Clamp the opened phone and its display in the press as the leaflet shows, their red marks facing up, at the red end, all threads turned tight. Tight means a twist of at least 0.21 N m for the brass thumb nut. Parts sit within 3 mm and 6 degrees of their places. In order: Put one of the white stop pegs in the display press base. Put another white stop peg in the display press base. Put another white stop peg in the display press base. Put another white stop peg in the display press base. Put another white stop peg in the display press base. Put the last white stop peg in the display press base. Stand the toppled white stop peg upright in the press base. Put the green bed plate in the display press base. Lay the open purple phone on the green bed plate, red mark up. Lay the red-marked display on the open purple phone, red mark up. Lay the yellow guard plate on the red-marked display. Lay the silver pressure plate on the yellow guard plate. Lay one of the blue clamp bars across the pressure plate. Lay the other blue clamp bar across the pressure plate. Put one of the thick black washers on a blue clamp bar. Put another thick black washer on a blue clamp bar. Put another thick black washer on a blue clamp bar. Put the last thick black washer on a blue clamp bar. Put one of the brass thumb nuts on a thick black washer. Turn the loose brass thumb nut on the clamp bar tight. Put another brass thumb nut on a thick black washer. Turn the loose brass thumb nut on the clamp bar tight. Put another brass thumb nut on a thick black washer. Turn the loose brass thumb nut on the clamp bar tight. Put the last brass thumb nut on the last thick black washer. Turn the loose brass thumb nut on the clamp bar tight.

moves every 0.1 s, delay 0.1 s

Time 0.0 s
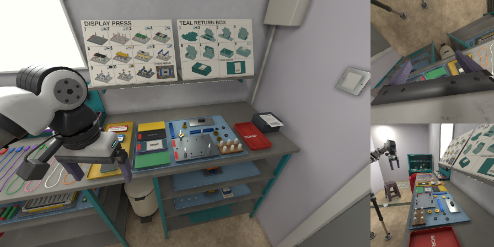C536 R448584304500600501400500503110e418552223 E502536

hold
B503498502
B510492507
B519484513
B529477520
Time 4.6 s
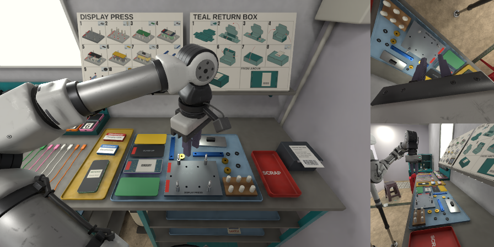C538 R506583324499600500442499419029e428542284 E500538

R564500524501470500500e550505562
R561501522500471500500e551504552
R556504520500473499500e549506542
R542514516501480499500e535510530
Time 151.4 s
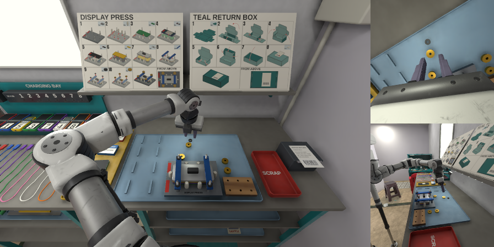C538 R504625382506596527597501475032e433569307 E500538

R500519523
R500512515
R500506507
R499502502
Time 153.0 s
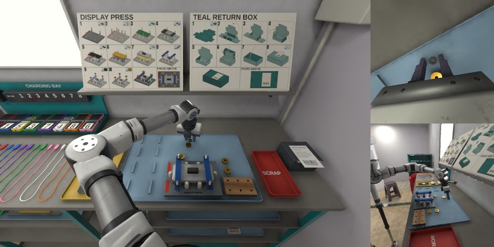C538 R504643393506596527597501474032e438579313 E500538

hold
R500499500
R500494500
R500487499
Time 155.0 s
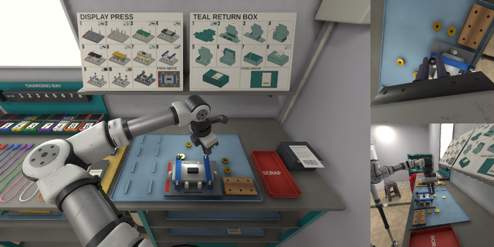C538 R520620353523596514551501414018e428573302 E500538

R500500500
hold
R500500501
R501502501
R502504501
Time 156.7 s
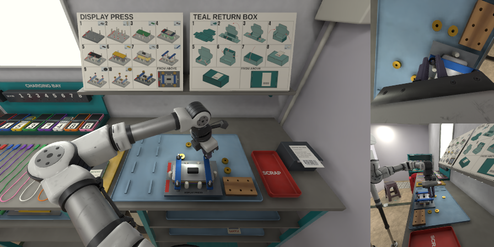C538 R521626354523596514550501414018e428575302 E500538

R500506500
R500506500
R500504500
hold
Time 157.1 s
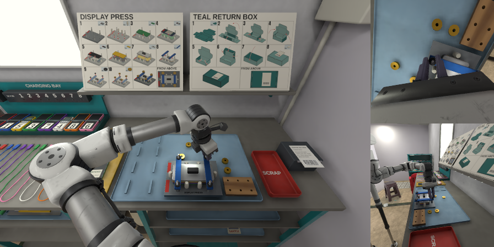C538 R521628354523596514551501414018e428576302 E500538

hold
R500501500500500500510
R500499500
R500491500
R501482500
R504476501500499501500
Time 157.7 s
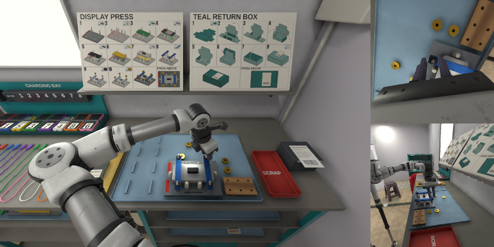C538 R521626354523596514551501414028e428576302 E500538

R509476502498497502500
R524484505494492507500
R538495508491487512514
R544504508490484514500
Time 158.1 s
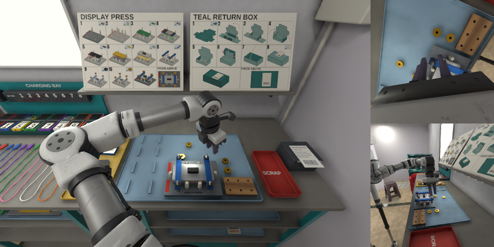C538 R528618355516598510557499418034e435568308 E500538

R540510507490484513500
R528521505494490509500
R515530503
R505528501500499500500e505517507
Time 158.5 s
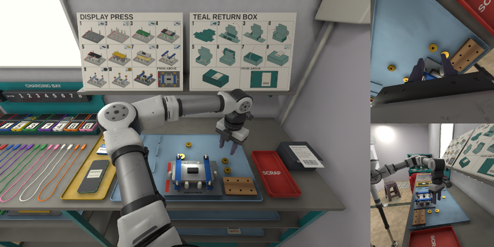C538 R542624358499600500571501429042e458561324 E500538

R501519500
R500510500
hold
hold
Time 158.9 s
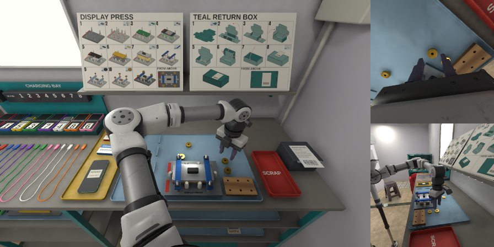C538 R543632358499600500571501430042e459567326 E500538

hold
R500505500
R500511500
R500517500
R500519500
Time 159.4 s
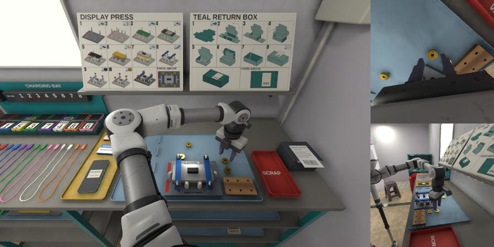C538 R543634358500600501571501430042e459568326 E500538

R500518500
R500514500
R500512500
R500509500500500500476
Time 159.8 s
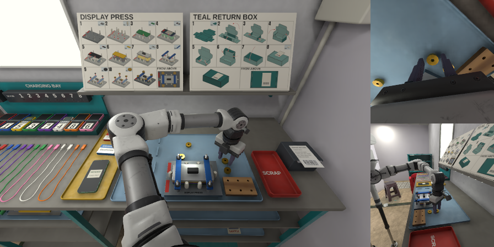C538 R543641358500600501571501430042e459571326 E500538

R500505500
hold
hold
hold
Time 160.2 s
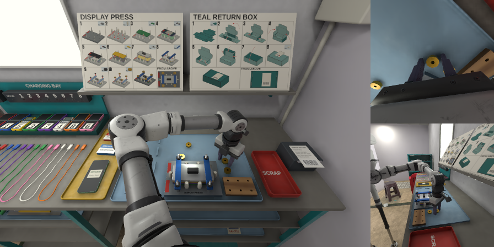C538 R543643358499600501571501430040e459572327 E500538

hold
R500499500
R500493500
R500484500
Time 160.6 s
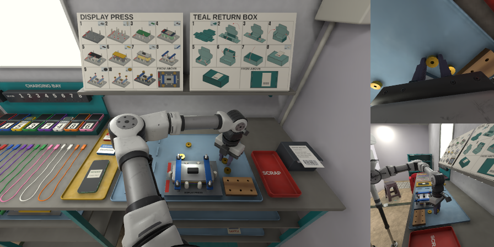C538 R543643358500600500571501430029e459572327 E500538

R500468500
R499457500
R496455497
R491462494500498500500
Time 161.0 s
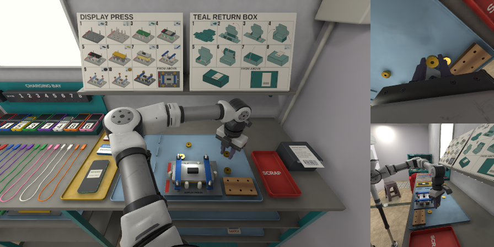C538 R543629358500600501571501430029e459566325 E500538

R484475489500489500500
R477487485500477500500
R466496477499465500500
R456499470499458500500
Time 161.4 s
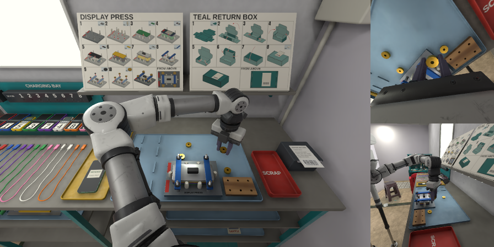C538 R535620353500600501585501447029e453559320 E500538

R449500466500455501500e454488457
R447500464500454501500e454499454
R447501464499453500500e454507450
R448501465499454500500e458502444
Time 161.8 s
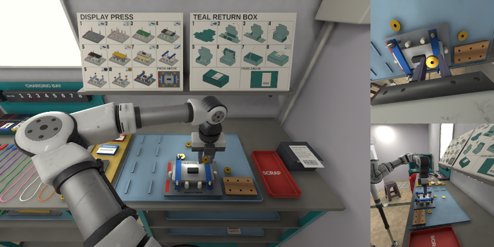C538 R514619338500600501600500509029e435555303 E500538

R452500468500458500500e468495443
R459500472500463501500e475492446
R470500480499471500500
R480501487499480500500
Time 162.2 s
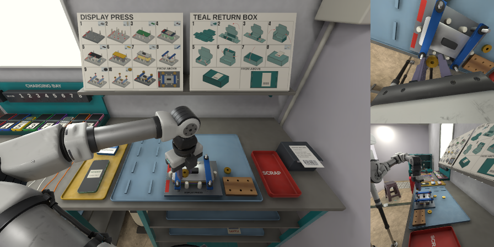C538 R496620326500600501578500562029e420555280 E500538

R488503493500489500500
R494505496
R498504498
hold
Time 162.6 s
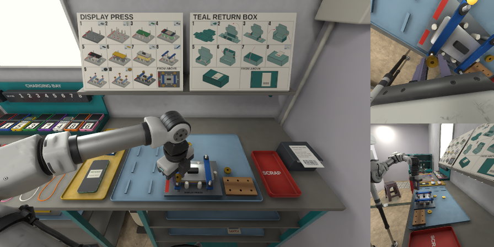C538 R491621323500600501569499573029e417554271 E500538

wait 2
R499501500
R499503501
R499504501
R499503500
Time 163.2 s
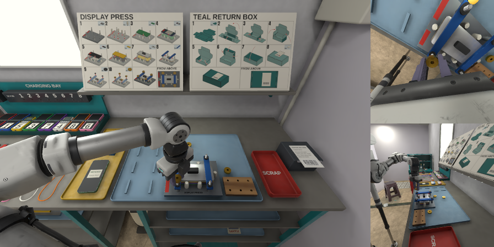C538 R491622323500600501569500573029e417554271 E500538

R500503500
R500503500
R500503500
R500502500
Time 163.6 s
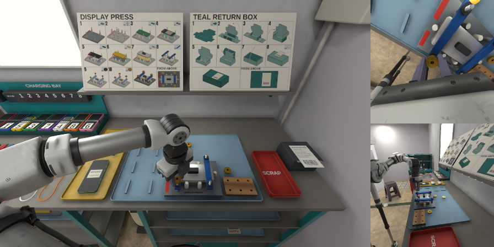C538 R491623323500600501569500573029e417555271 E500538

R500503500
R500504500
R500505500
R500505500
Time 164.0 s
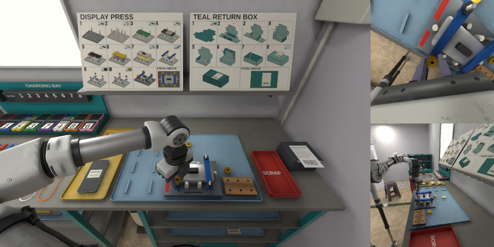C538 R491625323500600501569500573029e417556272 E500538

R500504500
R500504500
R500503500
R500502500
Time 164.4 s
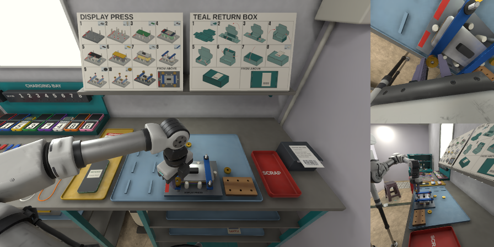C538 R491627323500600501569499573029e417556272 E500538

hold
hold
R500500500499522500500
R500500500499545500500
R500500500500556500500
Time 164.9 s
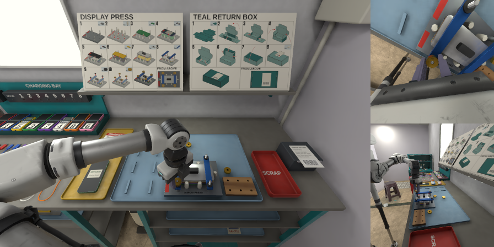C538 R491627323500600501576500565029e416557273 E500538

R500500500500556500500
R500500499500556500500
R499500499500556500500
R499500499500557500500
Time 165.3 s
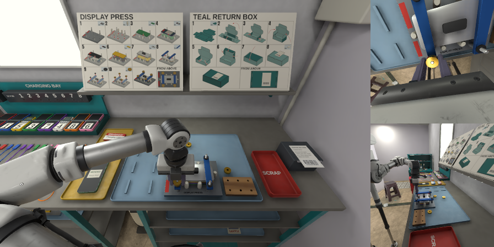C538 R491627323500600500600500491029e415564274 E500538

R499500499500557500500
R499500499500557500500
R499500499500556500500
R498500499499556500500
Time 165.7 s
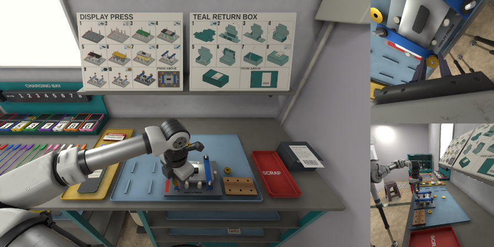C538 R491627323500600501562501421029e414571275 E500538

R498500500499556500500
R498500500500556501500
R498500500500557501500
R498500500500557500500
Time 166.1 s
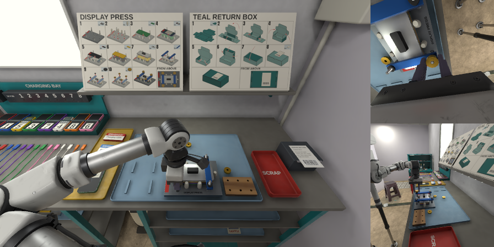C538 R491627323500600501486500401029e414577276 E500538

R498500500500556500500
R498500501500556500500e500497499
R498500501500556501500
R498500501500556501500
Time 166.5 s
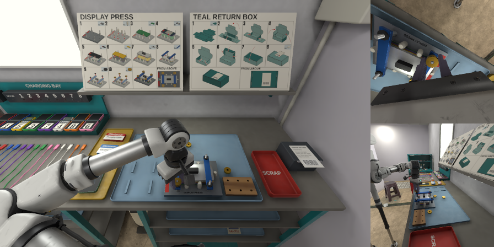C538 R491627322500600500418500442029e414580277 E500538

R498500501500556500500
R498500501500557500500e499492497
R498500501500553500510e499486496
R498500501500536500509
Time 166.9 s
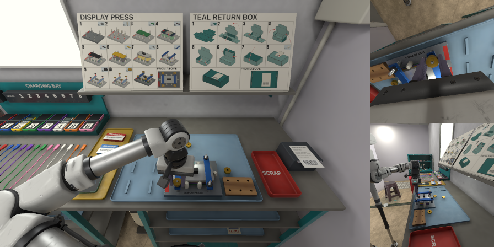C538 R491627322500600500402500519029e414581277 E500538

R499500501500516500500
R499500501501503500500
R499500501501493500500
R500499500500474500500
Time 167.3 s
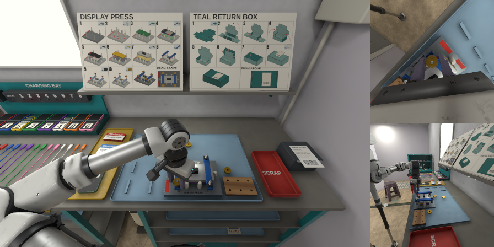C538 R491627323500600500413500550038e414579277 E500538

R500499500500454500500
R500498500500444500500
R500498500500442500500
R500498500500442500500
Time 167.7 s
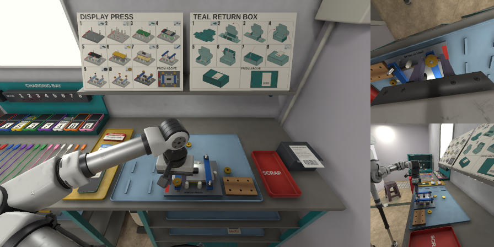C538 R490627323500600501400500497038e414575276 E500538

R500499500500442500500
R500499500500442500500
R500500500500441500500
R500500500500441500500
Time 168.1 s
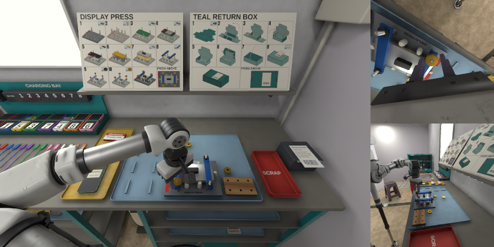C538 R491626323499600501435500424038e414568274 E500538

R500500500500442500500
R500500500500442500500e503484497
R500500500500442500500
R500500500500442500500
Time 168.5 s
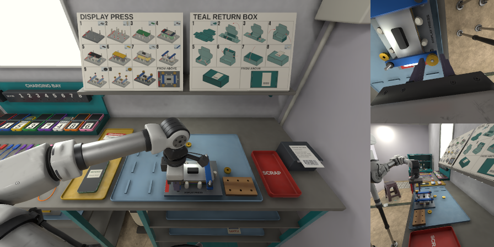C538 R490626323499600500513500401038e416560273 E500538

R500500500500442500500e504487497
R500500500500442500500e500499499
R500500500500441500500e501498499
R500500500500441501500e499500500
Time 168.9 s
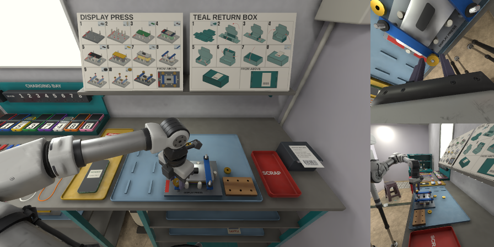C538 R490626323500600500582500443038e417556272 E500538

R500500500500442501500e500501501
R501500500501442500500e500501500
R500500500501442500500e500503500
R500500500500442500500e501498500
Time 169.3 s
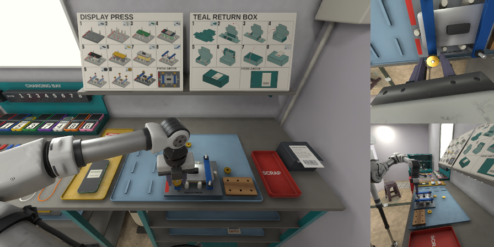C538 R491626323500600500597500523038e417555272 E500538

R500500500500442500500e500500500
R500500500500442501500e500500501
R500500499500442500500
R500500500500442500500e505484497
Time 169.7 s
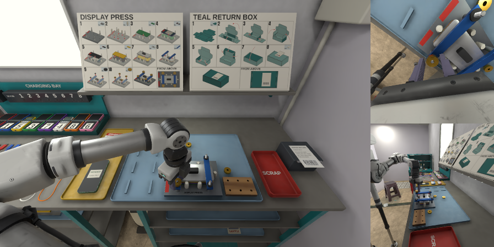C538 R491626323500600501549500587038e417556272 E500538

R500500500500445500480
R500500500500463500500
R500500500500482500500
hold
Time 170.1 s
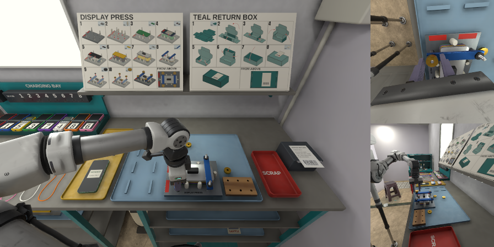C538 R490626323500600501479499598038e419549271 E500538

hold
hold
hold
hold
R500499501500523500500
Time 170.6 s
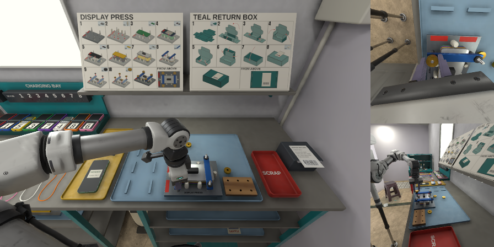C538 R491626323500600501474499597029e419549271 E500538

R500499501500546500500
R500499501500558500500e492524505
R500499501500559500500
R500499501500558500500
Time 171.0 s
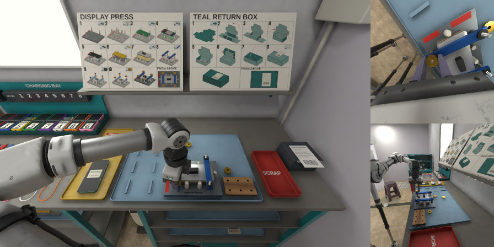C538 R491626323499600501536500593029e417554272 E500538

R500499500500558500500
R500499500500559500500
R500499500500559500500
R500499500500558500500
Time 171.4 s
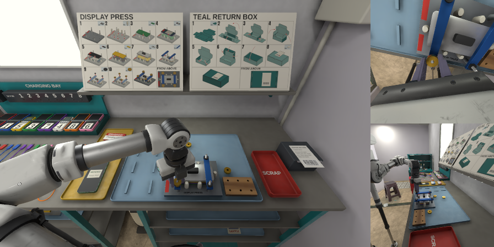C538 R491626323499600501593500536029e415562274 E500538

R499499500499558500500
R499499500499558500500e497520504
R499499500500558500500
R499499500500559500500
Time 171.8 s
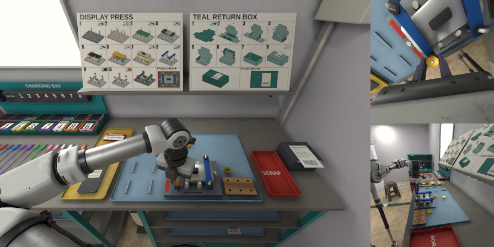C538 R491627323499600500589501455029e414570275 E500538

R499499500500559500500
R498498500500558500500
R498498501500558500500
R498498501500558500500
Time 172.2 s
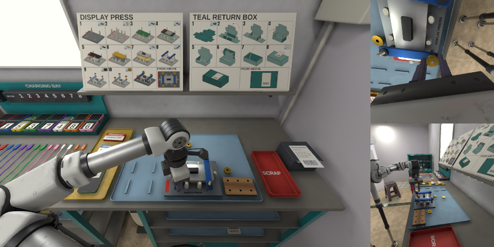C538 R491627323500600501526501404029e414577276 E500538

R498498501500558501500e500501501
R498499501500558501500e499494499
R498499501500558501500
R498499502500558500500
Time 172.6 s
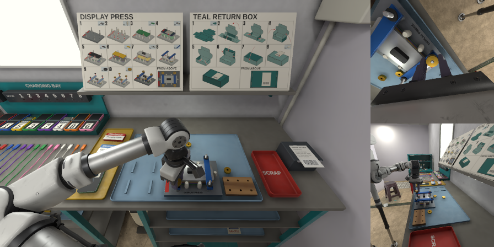C538 R491627322500600500446500416029e414579277 E500538

R498499502500559500500e499499499
R498499502501559500500e500490497
R498499502501558500500
R499499502501558500500
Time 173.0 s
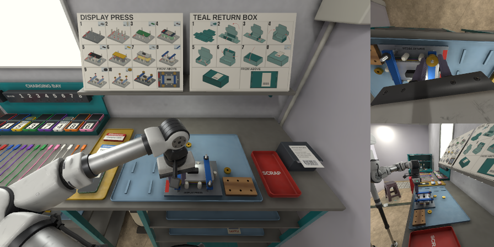C538 R491627323500600500401500484029e414579277 E500538

R499498502501555500510
R499498501501537500509
R499498501501517500500
R500500500500503500500
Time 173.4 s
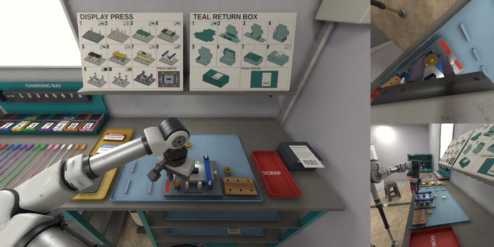C538 R491626323500600501411500546039e414583278 E500538

R500501500500493500500
R500501500500474500500
R500500500500454500500
R500500500500444500500
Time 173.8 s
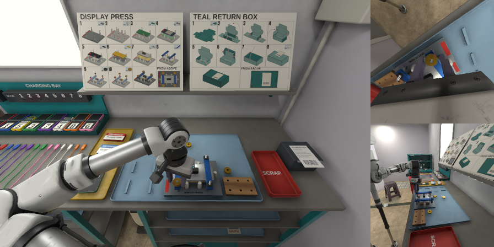C538 R491626323500600501403500525038e414582277 E500538

R500500500500442500500
R500500500500442500500
R500500500500442500500
R500500500500442500500
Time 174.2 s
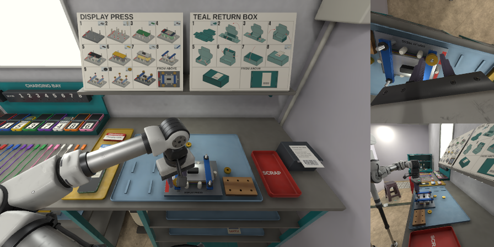C538 R491626323499600501416500445038e414576276 E500538

R500500500500442500500
R500499500500441500500
R500500500500441500500
R500500499500442500500e502487497
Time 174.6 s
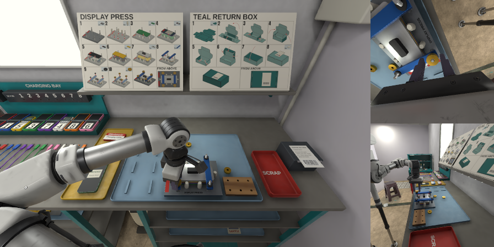C538 R491626323499600500485500401038e414568275 E500538

R500500500500442500500
R500500500500442500500
R500500500501442500500
R500500499501442500500
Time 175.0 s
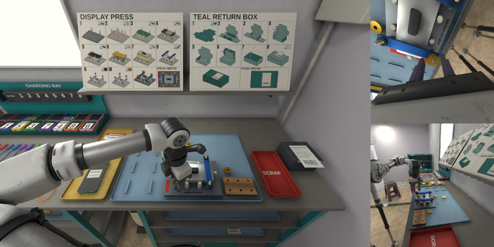C538 R491626323500600500563500422038e416562274 E500538

R500500500500442500500
R500500500500442500500e502492499
R500500500500441500500e500502501
R501500500500441500500e500501501
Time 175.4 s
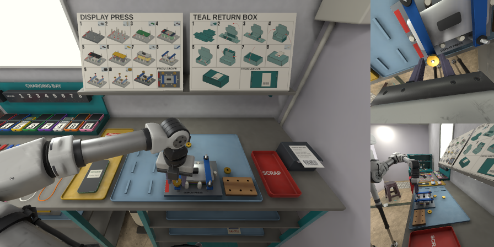C538 R490627323500600501600500494038e417555272 E500538

R500500500500442500500e499503500
R500500500500442500500e501498500
R500500500500442500500e500501500
R500500500500442501500e500500501
